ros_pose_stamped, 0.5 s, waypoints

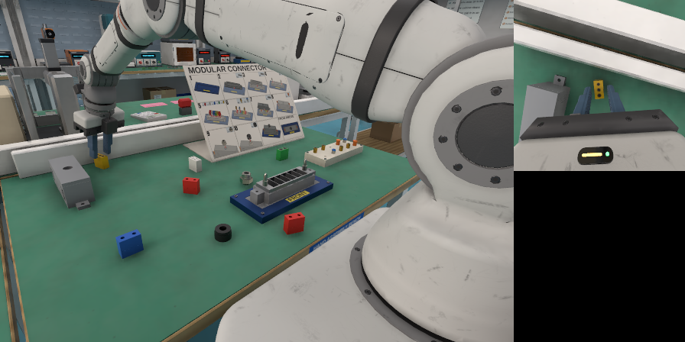R 854 109 50, 26 10 -96, 36 -93 0, 30. Base. Camera 26 275 346, 67 -61 -42, -66 -75 4
pose: {position: {x: 0.8536, y: 0.1094, z: 0.0496}, orientation: {x: -0.973, y: -0.181, z: -0.139, w: 0.027}}
gripper: {position: 0.0295}
base: {forward: 0.0000, left: 0.0000, turn_left: 0.000}

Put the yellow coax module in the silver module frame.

pose: {position: {x: 0.8532, y: 0.1102, z: 0.0370}, orientation: {x: -0.973, y: -0.181, z: -0.142, w: 0.029}}
gripper: {position: 0.0000}
base: {forward: -0.0001, left: 0.0000, turn_left: 0.000}
